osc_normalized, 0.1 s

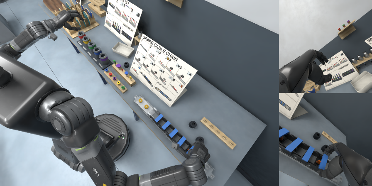R 165 -682 71, 0 0 -100, 94 -35 0, 53, tips 15 12 124, 24 80 125, 6 80 125, -10 43 56, -22 42 51. L 467 198 341, 68 -19 -71, -68 19 -71, 41, tips 15 -19 124, 24 -75 125, 6 -74 125, -10 -40 66, -22 -39 59. Base. Camera 6 -483 817, 39 25 -88, 48 -88 -3

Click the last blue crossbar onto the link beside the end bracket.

[0.000, 0.002, -0.002, 0.005, -0.002, -0.001, 0.21, 0.000, 0.000, 0.000, 0.000, 0.000, 0.000, 0.000, 0.000, 0.000, 0.000, 0.000, 0.000, 0.000, 0.000, 0.000, 0.000, 0.000, 0.000, 0.000, 0.000, 0.000, 0.15, 0.000, 0.000, 0.000, 0.000, 0.000, 0.000, 0.000, 0.000, 0.000, 0.000, 0.000, 0.000, 0.000, 0.000, 0.000, 0.000, 0.000, 0.000]
